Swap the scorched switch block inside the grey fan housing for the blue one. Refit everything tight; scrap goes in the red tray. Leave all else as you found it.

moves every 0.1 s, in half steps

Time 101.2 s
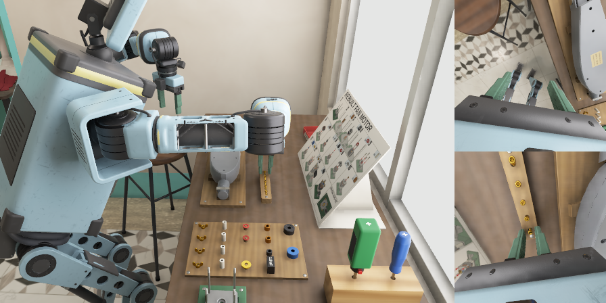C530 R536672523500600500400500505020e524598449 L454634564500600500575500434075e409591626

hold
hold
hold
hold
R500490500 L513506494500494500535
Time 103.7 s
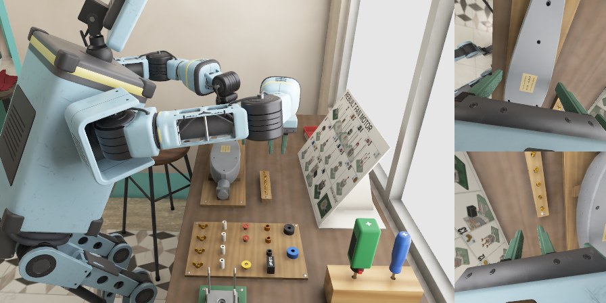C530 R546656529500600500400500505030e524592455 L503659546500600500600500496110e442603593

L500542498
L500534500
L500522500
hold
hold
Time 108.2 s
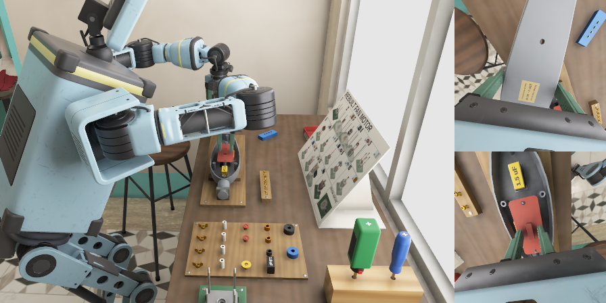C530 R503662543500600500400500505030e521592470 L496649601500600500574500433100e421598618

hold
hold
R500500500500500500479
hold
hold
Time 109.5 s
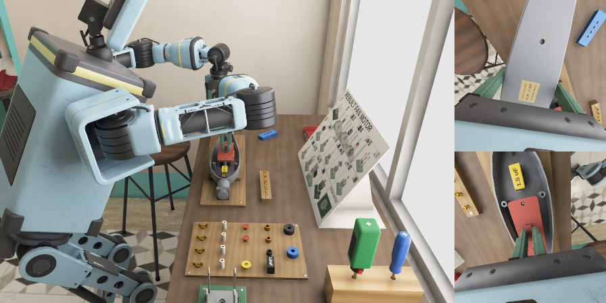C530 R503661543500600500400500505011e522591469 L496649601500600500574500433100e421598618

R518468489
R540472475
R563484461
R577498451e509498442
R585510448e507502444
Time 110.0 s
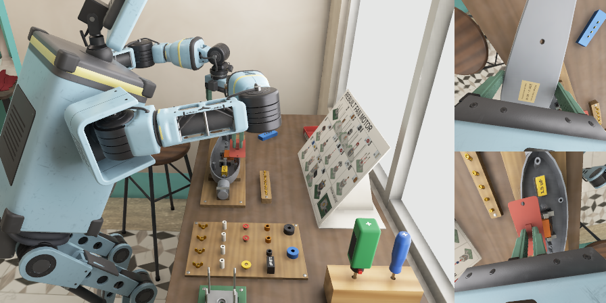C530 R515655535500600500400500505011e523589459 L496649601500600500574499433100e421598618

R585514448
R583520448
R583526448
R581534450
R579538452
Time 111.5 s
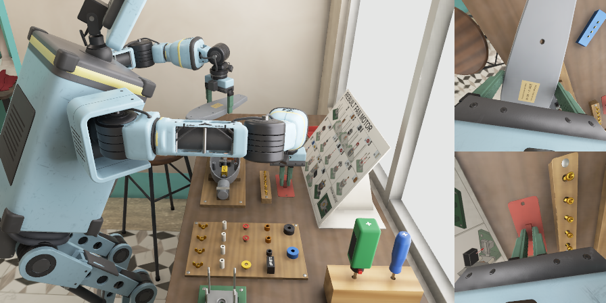C530 R552678513501600500400501505011e524601445 L496649601500600500574499433100e421598618

R498504498
hold
R498504498500502502519
hold
R500498500500500500500
hold
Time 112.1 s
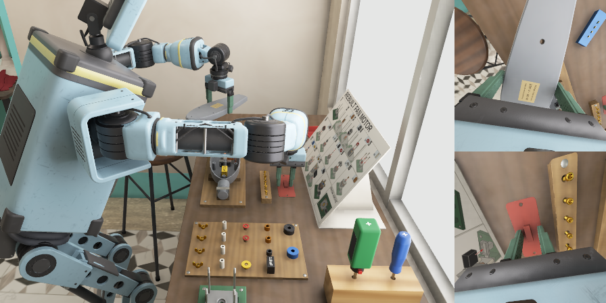C530 R552678513500600500400500505030e524601444 L496649601500600500574500433100e421598618

hold
hold
R500488500
R498474500500500500515
R491456506
R480446513
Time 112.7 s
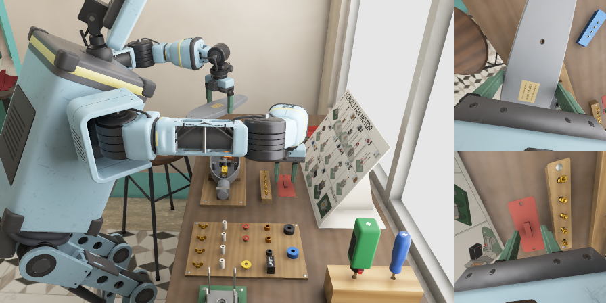C530 R551673513500600500400500505045e524599444 L497649601500600500574500433100e421598618

R458440529
R438444543
R423454551e499468531
R417466552
R414476557
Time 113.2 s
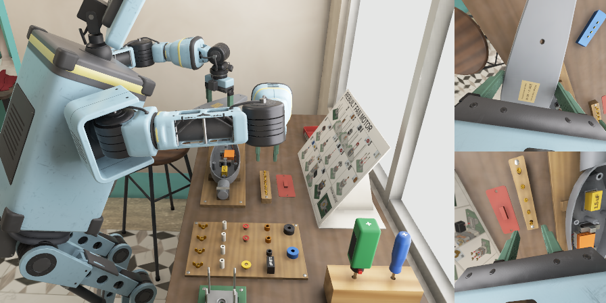C530 R535659524501600500400501505045e524591449 L497649601500600500574499433100e421597618

R414488557
R414494557
R416504554
R427510547
R441514538e492502550
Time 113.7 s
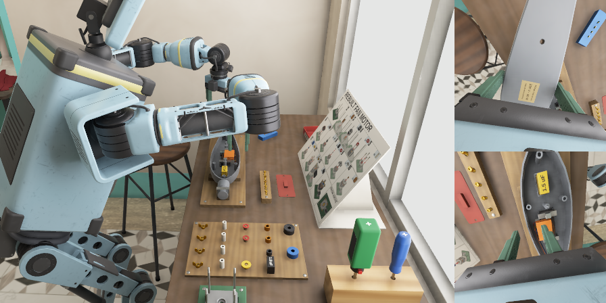C530 R512659539500600500400500505045e523591463 L496649601500600500574500433100e421597618

R461514525e493496534
R476510516e495498521
R489502508e498502511
hold
hold
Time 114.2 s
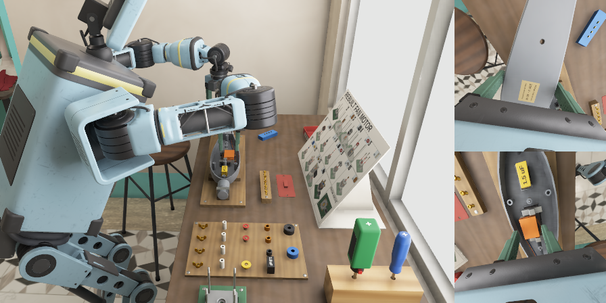C530 R506661543500600500400500505045e522591469 L496649601500600500574499433100e421598618

hold
R500510500
R500520500
R502524500
R502522500
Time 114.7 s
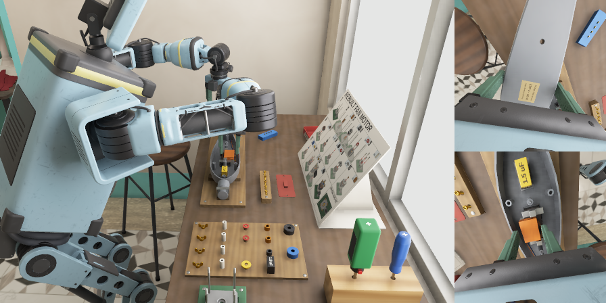C530 R506665543500600500400500505045e522593469 L496649601500600500574500433100e421598618

R500516500
R498512500
hold
hold
R500500500500500500460
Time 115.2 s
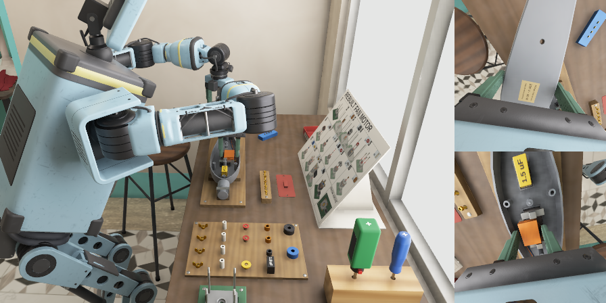C530 R506667543500600500400500505045e522594469 L496649601500600500574500433100e421598618

R500500500500500500460
R500500500500500500460
R500500500500500500490
R500500500500500500490
R500500500500500500490
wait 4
R500494500
R500486500
R500476500
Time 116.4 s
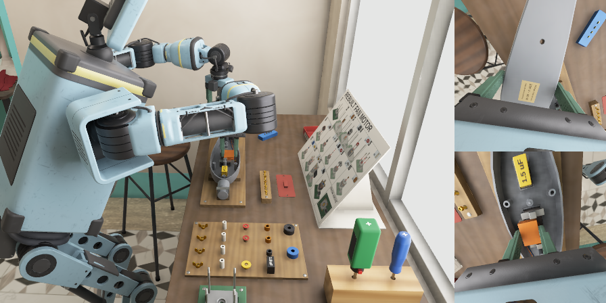C530 R506667543500600500400500505034e522594469 L497649601500600500574500433100e421598618

R500464500
R500464498
R504474499
R520472501
R540474497
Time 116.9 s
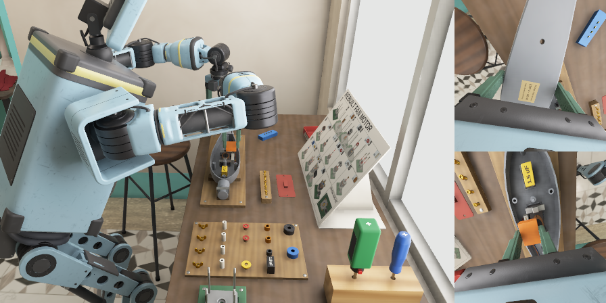C530 R509658543500600500400500505034e522590468 L496649601500600500574499433100e421598618

R566486495
R588500496
R597514496
R597524496
R592532495e500516510
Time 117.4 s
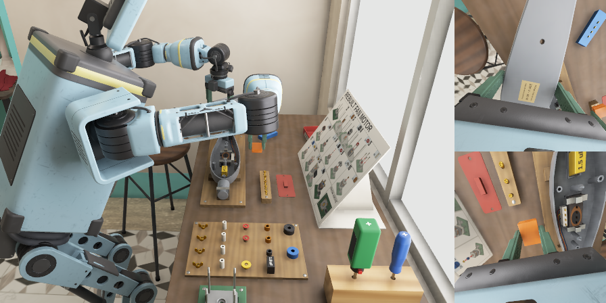C530 R533660541499600500400499505034e522593466 L496649601500600500574500433100e421598618

R588538496
R581548497
R566554497
R544552499
R522546500
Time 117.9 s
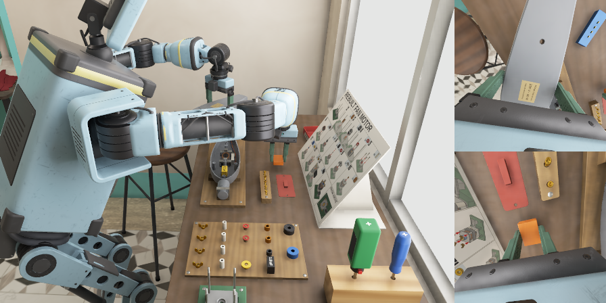C530 R550673541500600500400500505034e521601471 L497649601500600500574500433100e421598618

R508538501
R502530500
R500522500
R500512500
R500504500
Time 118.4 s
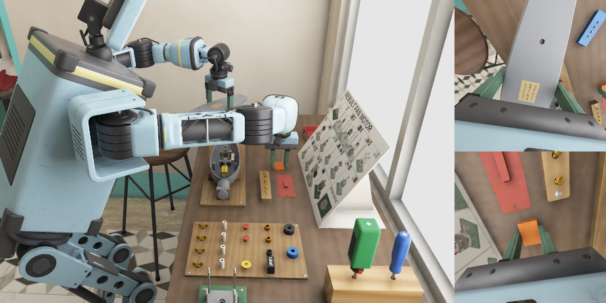C530 R551678541500600500400500505034e521605472 L496649601500600500574499433100e421598618

hold
hold
R500502500500500500511
hold
R500500500
hold
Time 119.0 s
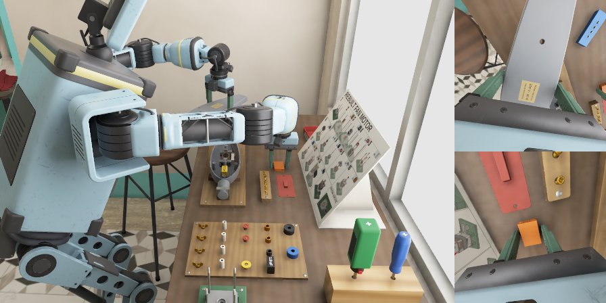C530 R551678541500600500400500505045e521605472 L496649601500600500574500433100e421598618

hold
hold
R500486500
R498468500500500500479
R490452500
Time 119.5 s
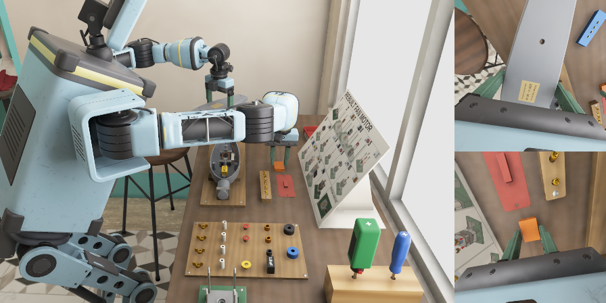C530 R550674541500600500400500505029e521603472 L497649601500600500574500433100e421598618

R479446497
R456442493
R436444490
R421452489
R413464490
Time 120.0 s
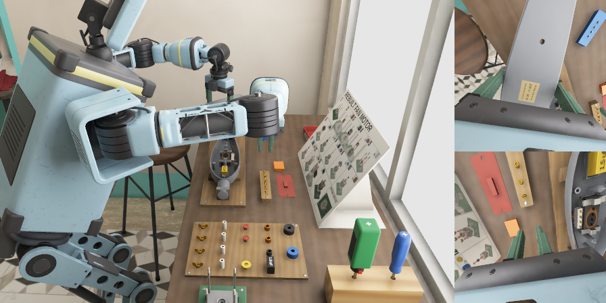C530 R535660539500600500400500505024e523594464 L496649601500600500574499433100e421598618

R409478489e502476475
R409486487e501478482
R409494487e500484488
R411502488500500500500
R423512490
